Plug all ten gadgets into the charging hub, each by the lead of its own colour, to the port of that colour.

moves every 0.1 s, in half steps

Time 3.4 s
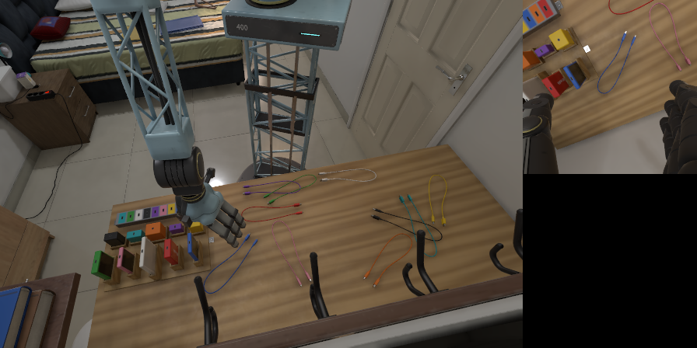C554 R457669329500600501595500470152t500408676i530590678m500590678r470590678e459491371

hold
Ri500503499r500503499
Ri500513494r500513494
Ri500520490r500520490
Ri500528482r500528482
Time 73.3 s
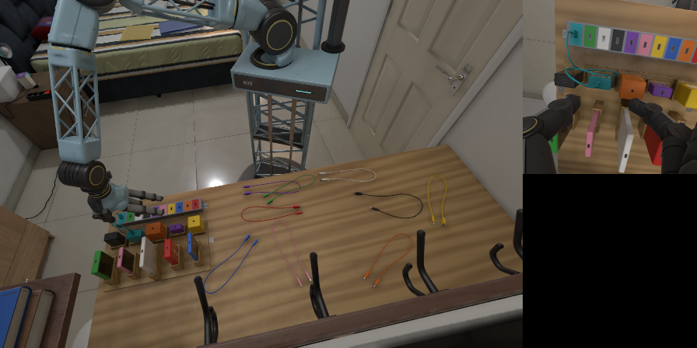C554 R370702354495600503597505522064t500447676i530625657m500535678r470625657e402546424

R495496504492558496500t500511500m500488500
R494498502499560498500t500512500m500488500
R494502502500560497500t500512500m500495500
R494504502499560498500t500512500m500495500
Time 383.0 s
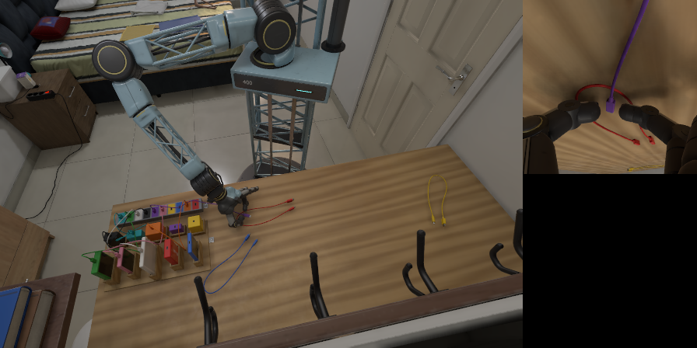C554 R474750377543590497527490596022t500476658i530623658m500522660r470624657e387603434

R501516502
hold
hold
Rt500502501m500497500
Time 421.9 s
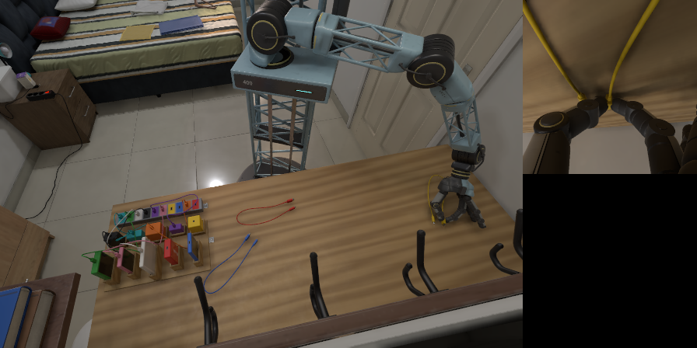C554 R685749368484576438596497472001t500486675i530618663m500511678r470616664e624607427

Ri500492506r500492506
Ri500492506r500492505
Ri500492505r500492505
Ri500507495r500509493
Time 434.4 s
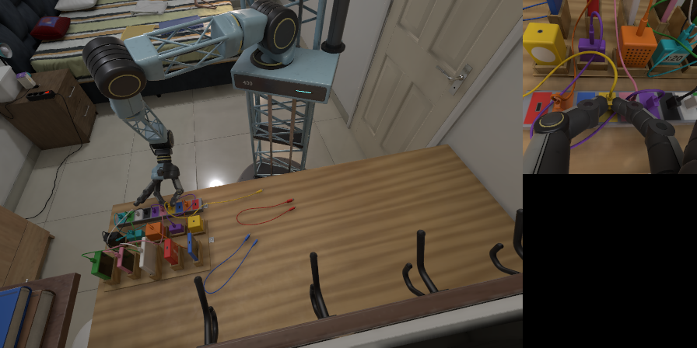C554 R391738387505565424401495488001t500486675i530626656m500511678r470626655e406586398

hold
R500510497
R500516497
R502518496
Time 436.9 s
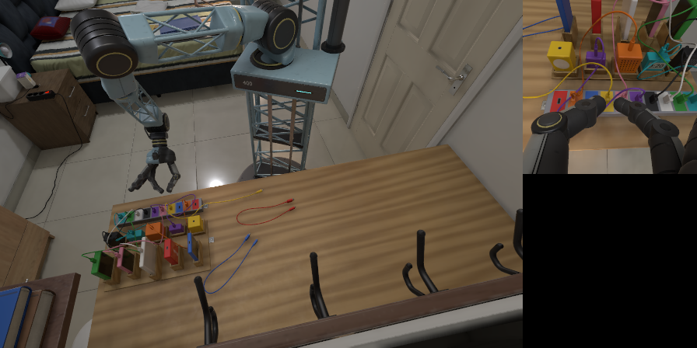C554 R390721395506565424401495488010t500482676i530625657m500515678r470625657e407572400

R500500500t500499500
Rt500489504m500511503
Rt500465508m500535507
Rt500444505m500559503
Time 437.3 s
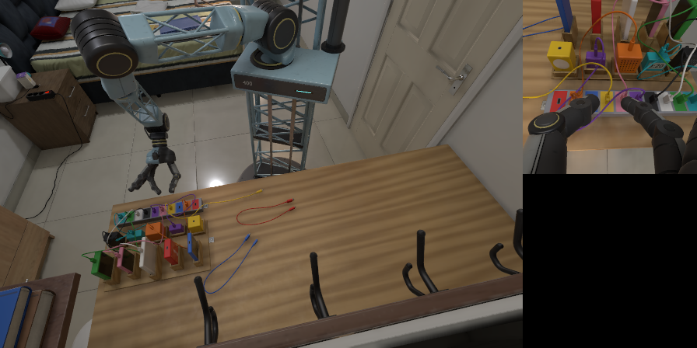C554 R390721395506565424401495488046t500465682i530625657m500535684r470625657e407572400

Rt500437498m500562497
Rt500453493m500545493
hold
Rt500485495
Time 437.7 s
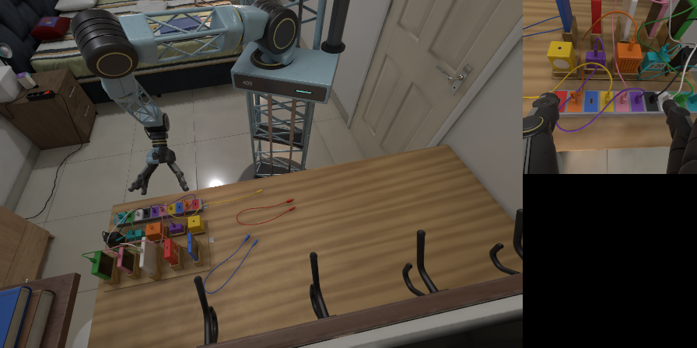C554 R390721395506565424401495488152t500412678i530625657m500589679r470625657e406572400

Rt500492497
R503498500t500498498m500499499
R513488500500504500500t500505499m500495499
R528480501500512500500t500508500m500492500
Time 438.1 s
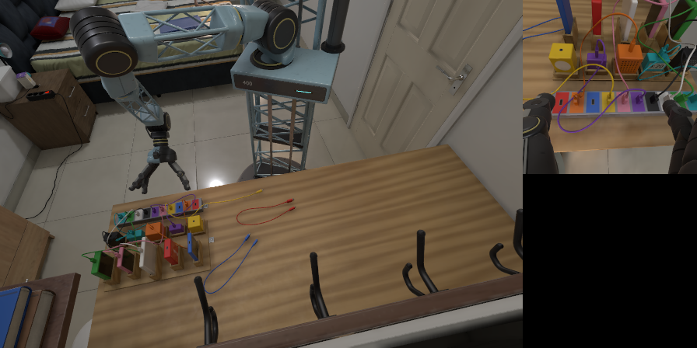C554 R392719395504565424401495490152t500411676i530625657m500586678r470625657e407571400

R550484502500524500500t500510500m500491500
R568492503500536500500t500510500m500490500
R577496501499546498500t500509500m500489500e509500488
R580498502499552498500t500507499m500489499e509510483
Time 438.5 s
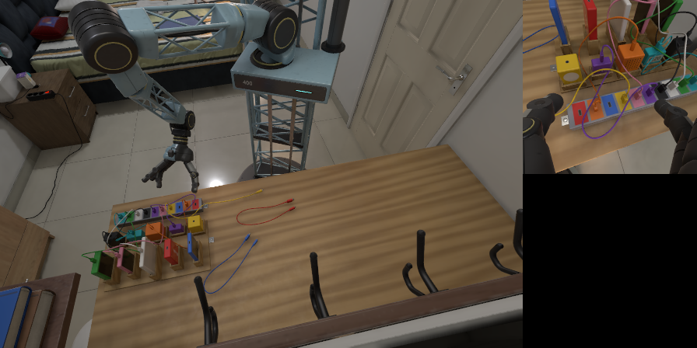C554 R406717396482565426402495520128t500422677i530625657m500573678r470625657e409567398

R576500504500554500500t500506499m500489499e498514497
R570498502502552499500t500506499m500489500e496514501
R562498502504550495500t500507499m500489500
R560500499505548494500t500508500m500489501
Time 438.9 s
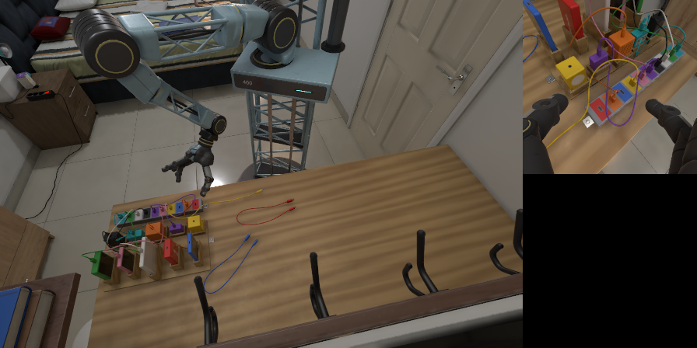C554 R420717397457567440417496556107t500430676i530625657m500560678r470625657e409570397

R560498499509548493500t500509500m500488500
R558498500511548489500t500509500m500488500
R557496499513548485500t500509500m500488495
R559496498515548481500t500509500m500489490
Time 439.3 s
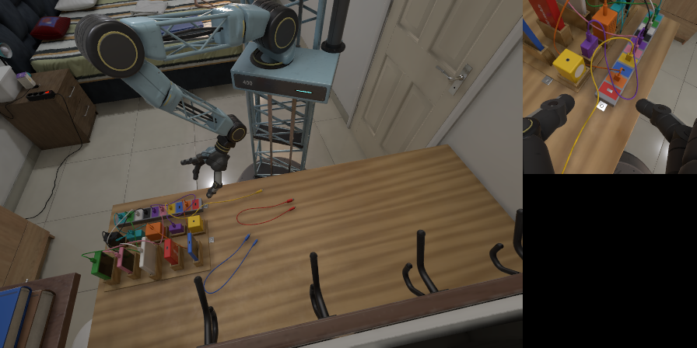C554 R433717397446576465442496581083t500439676i530625657m500545676r470625657e414568391

R562496498514548476500t500509500m500489486
R563496499514548472500t500509500m500490486
R563496499513544467500t500510499m500490491
R567496499511540461500t500510495m500490496
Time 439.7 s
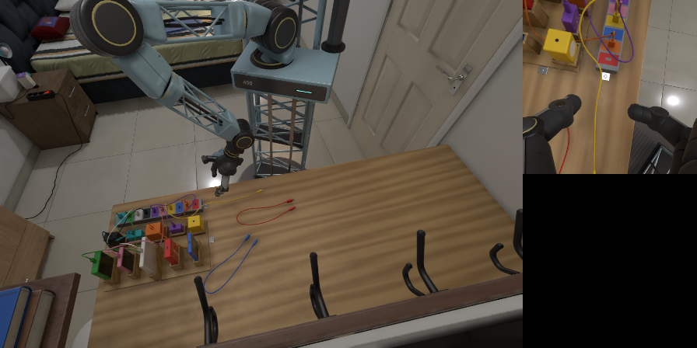C554 R447716398455589490472496596060t500449675i530625657m500532661r470625657e418557391

R576496500510532457500t500511489m500490499
R583496499509518453500t500511485m500495500
R590496501509506450500t500511486m500495500
R594498503508500448500t500510491m500496500
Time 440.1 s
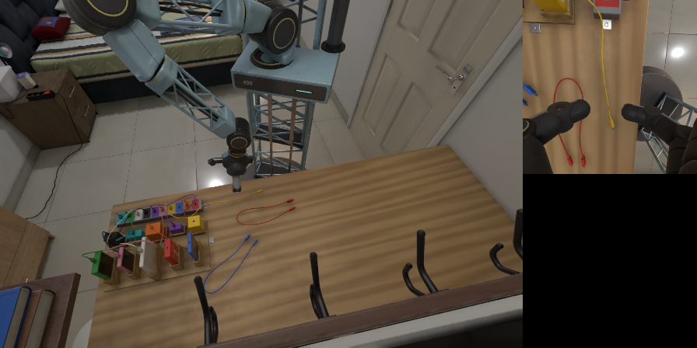C554 R467715400486599501483496598037t500464660i530625657m500524660r470625657e417548398

R591502503506500452500t500508496
R581512500506500462500t500507500
R564520501504500472500t500506501
R536528500t500506501
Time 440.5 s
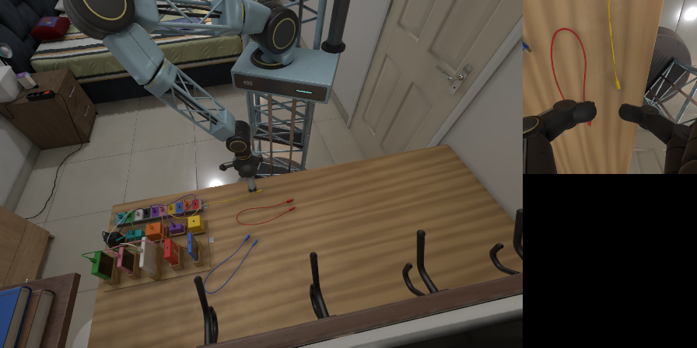C554 R484718400510599505483497598027t500472658i530625657m500522660r470625657e415550399

R511528501501500494500t500502499m500497498
R500518500500500497500t500500499m500501500
Rt500503500m500501500
Rt500503499i500499501m500496499r500499501
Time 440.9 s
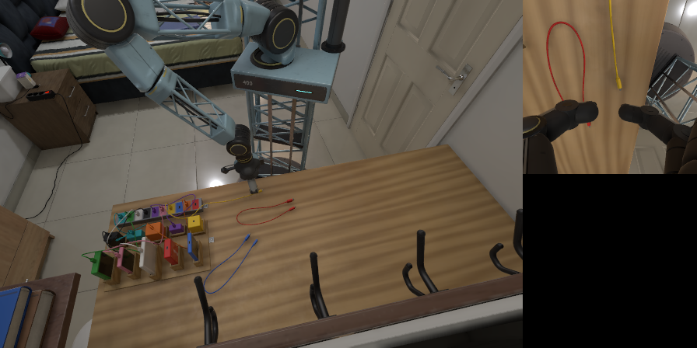C554 R485721400512599505483497598024t500474658i530625657m500522660r470625657e413556399

Rt500501500i500500499m500500501r500500499
Rt500501500
Rr500501499
R502516506500496500500i500505496r500505496
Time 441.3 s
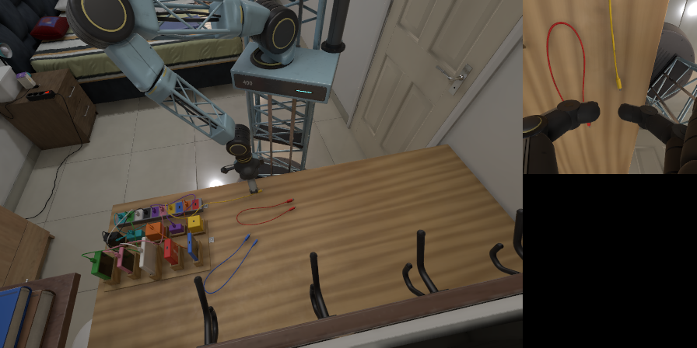C554 R485721401512599505482497598022t500475658i530620661m500521660r470621660e413556399

R506536511500490500500i500505496m500501500r500505496
R509558515500482500500r500502498
R510572520500476500500
R512580521500474500500
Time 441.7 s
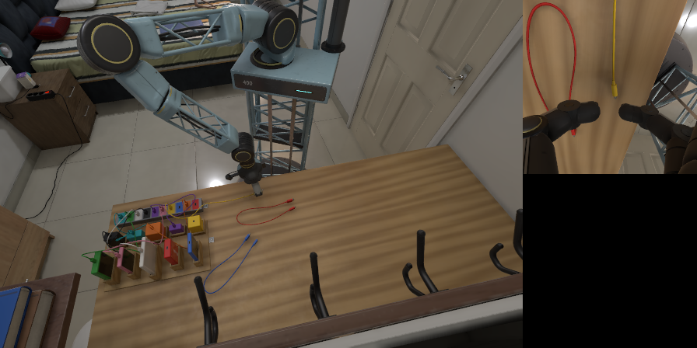C554 R487735404511599507468497595023t500475658i530625657m500522660r470623659e411570394

R510580520500474500500r500502498
R507570515500480500500
R503556508500488503500
R501542504
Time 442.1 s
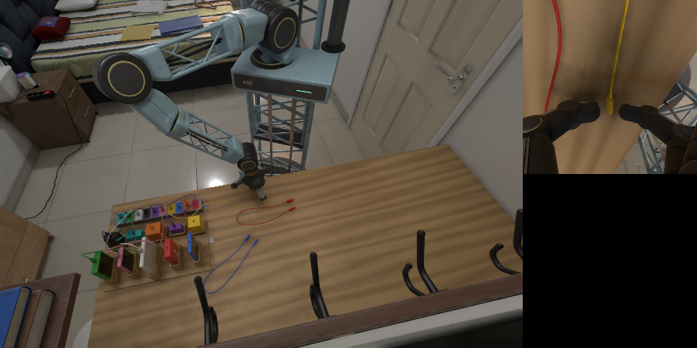C554 R488749407510599509456496590023t500476658i530625657m500522660r470622659e413586389

R501530502500500500500
R500518500
hold
hold
R502502499
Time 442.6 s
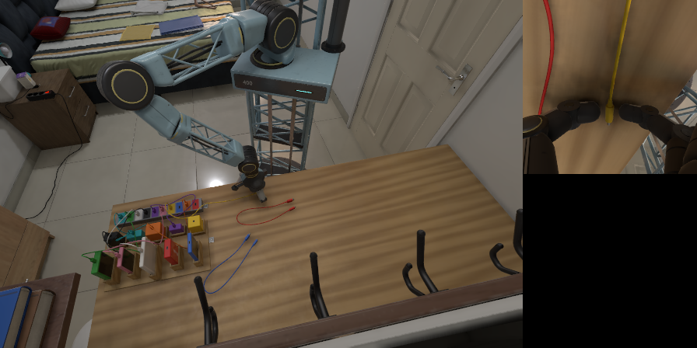C554 R488753407510599509456497590023t500476658i530625657m500522660r470622659e412591389

R500506500
hold
R500504500t500500501
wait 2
Rt500502501m500497500
Rt500504501m500495500
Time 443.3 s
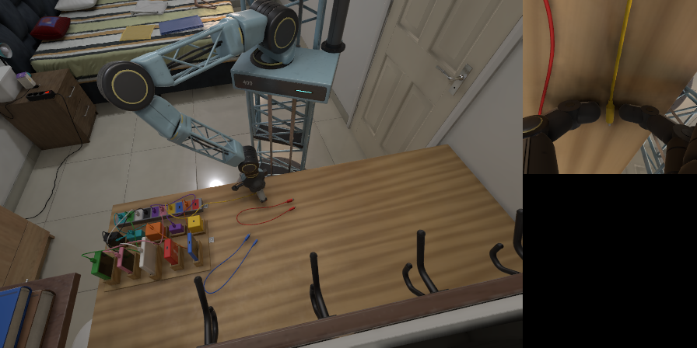C554 R488753407510599508456497590022t500476657i530625657m500521660r470622659e412592389

hold
Rt500503501m500496501
Rt500503501m500496501
Rm500496501
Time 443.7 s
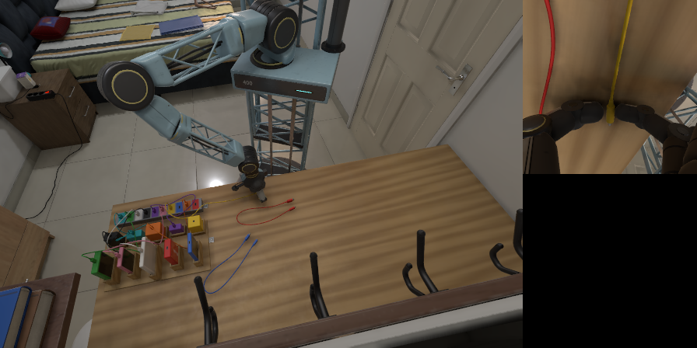C554 R488753407510599508456497590013t500480657i530625657m500516660r470622659e412592389

Rt500503500m500495500
Rt500503500m500495500
Rt500503500m500495500
Rt500499501m500499500
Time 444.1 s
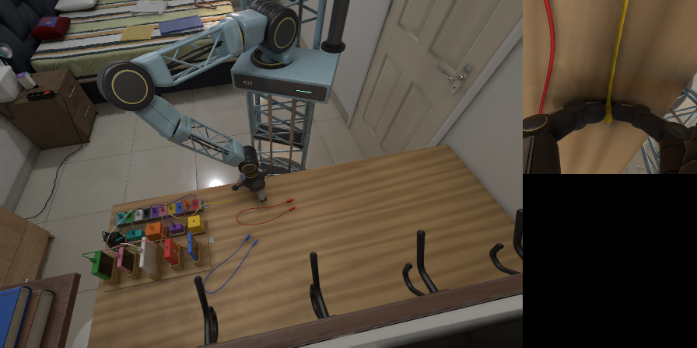C554 R488753407510599508456497590005t500483657i530625657m500512660r470622659e412592389

Rt500506497i500497502m500489494r500501499
Rt500513492i500494505m500478485r500497502
Rt500518488i500493506m500472478r500493505
Rt500516490i500492506m500474481r500492506
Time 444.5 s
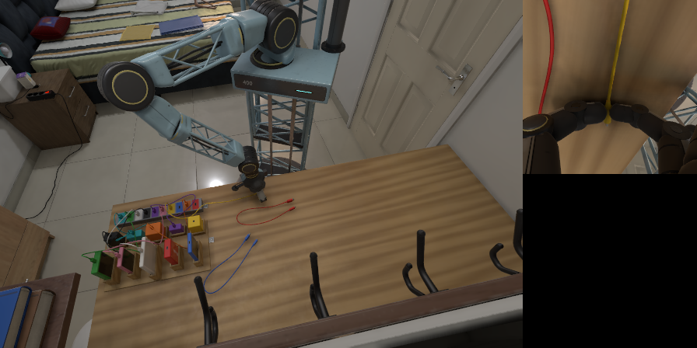C554 R488753407510599508456497590002t500484656i530620661m500510659r470616664e412592389

R500500500t500518490i500492506m500472480r500495504
R500494500i500492506r500498501
R500488500t500518489i500492505m500471479
R500486500t500518489i500492505m500471478r500499500
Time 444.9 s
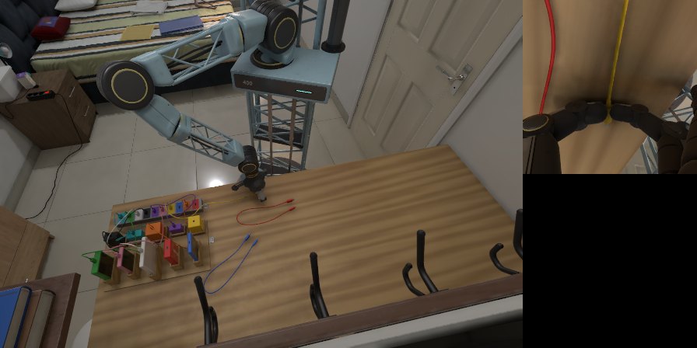C554 R488752407510599508456497590002t500485657i530611668m500510659r470609670e412591389

R500488500i500492505r500495503
Ri500492505r500493504
Ri500492505r500493504
hold
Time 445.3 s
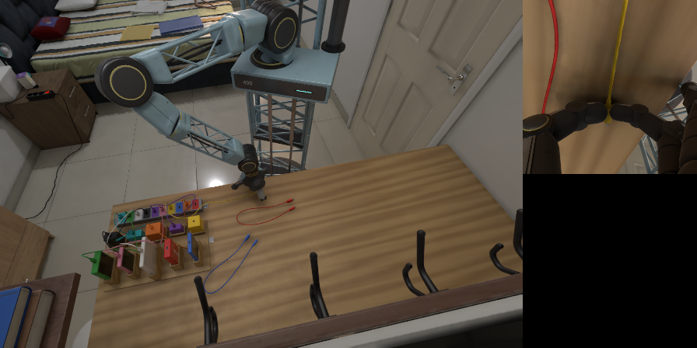C554 R488750407510599509456497590002t500485657i530601674m500510659r470603673e413589389

Ri500496502r500496502
R500488500
R500470500i500498501r500496502
R491448492i500498501
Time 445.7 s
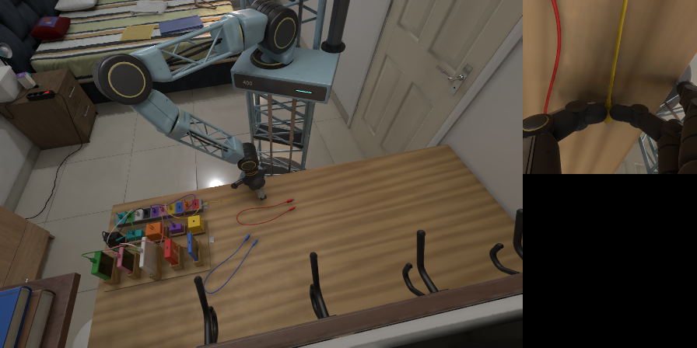C554 R488747407510599509456497590002t500485657i530598675m500510659r470599675e413586389

R478428479500502500500
R462416464500506500500e510380523
R449414451500508500500e490386556
R438418442500510500500e479398574
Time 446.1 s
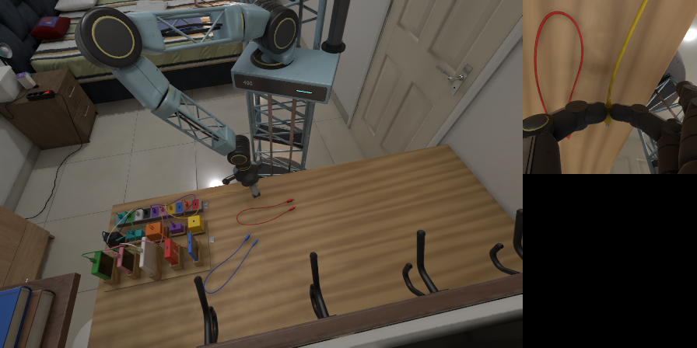C554 R481730400509599508460497591002t500485657i530597676m500510659r470597676e413563395

R435424442502512499500e485406572
R433428440500512503500e511404547
R429432444494512512500e530408530
R422438452491512525500e543416513
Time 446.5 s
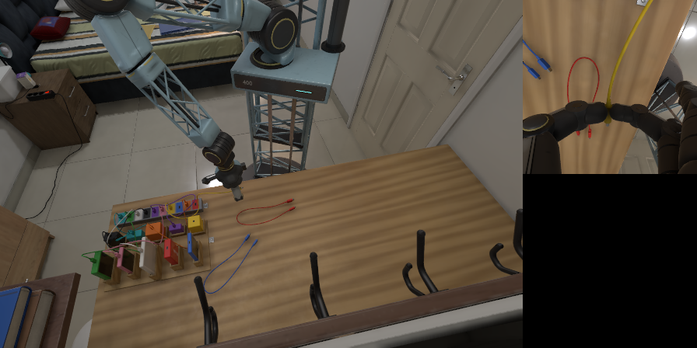C554 R466714387506600506468497595002t500485657i530597676m500510659r470597676e415542406

R417450465490512536500e540438502
R429464477490510536500
R463482488494506522500
R488494497
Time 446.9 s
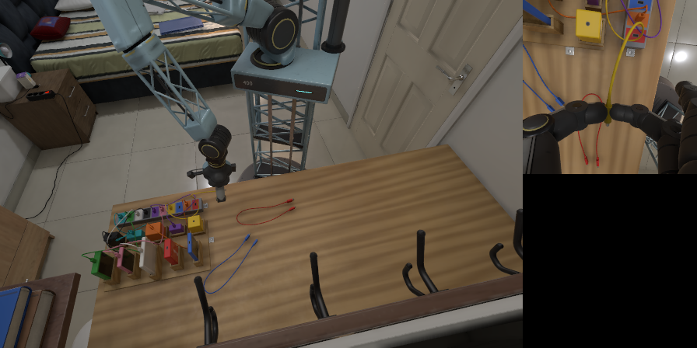C554 R452706381485599500476497597002t500485657i530597676m500510659r470597676e421532407

hold
hold
hold
hold
R501502502
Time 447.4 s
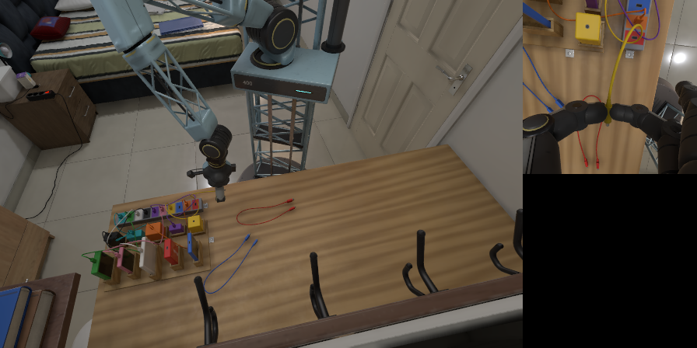C554 R452706381484599500476496597002t500485657i530597676m500510659r470597676e421532406

hold
hold
hold
R464492500496502521500
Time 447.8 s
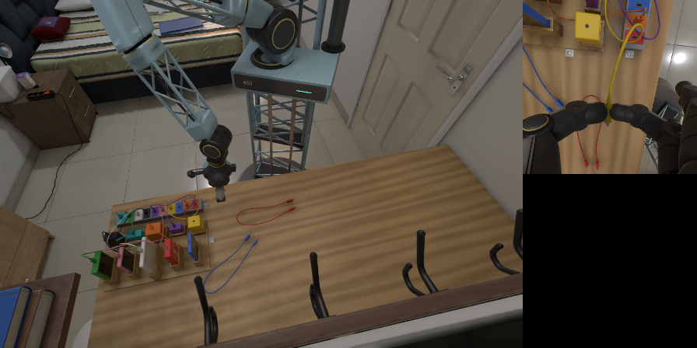C554 R451706381483598499476496597002t500485657i530597676m500510659r470597676e421533406

R430486501490506543500
R418488505489508551500
R416494509489508554500
R417500514490504556500e498568446
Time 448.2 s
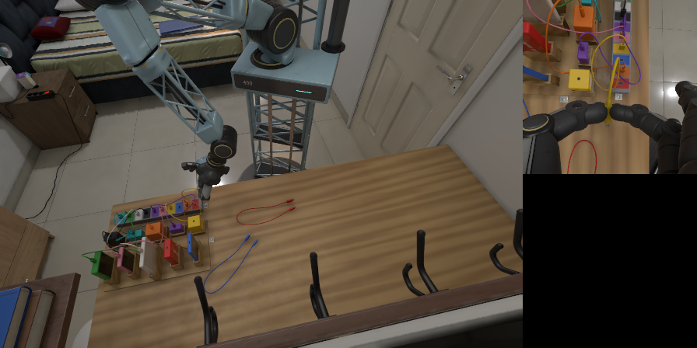C554 R432704383448585494482496598002t500485657i530597676m500510660r470597676e422537401

R418506518490502556500
R418510515490500556500
R422512504491500557500
R446518476491500557500
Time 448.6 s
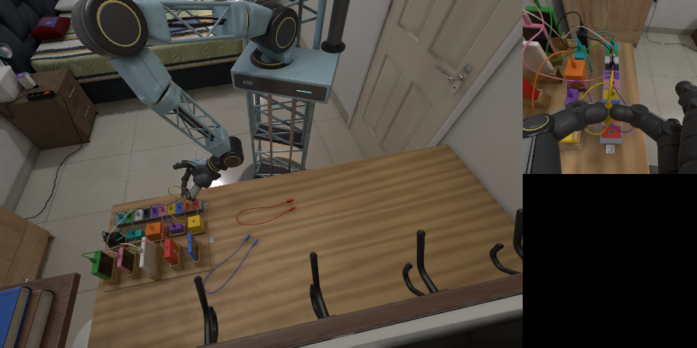C554 R415706384420559488483496598001t500485657i530597676m500510660r470597676e422556388

R477524447490500556500
R513526429492500555500
R542526424492498552500
R552532430493498543500
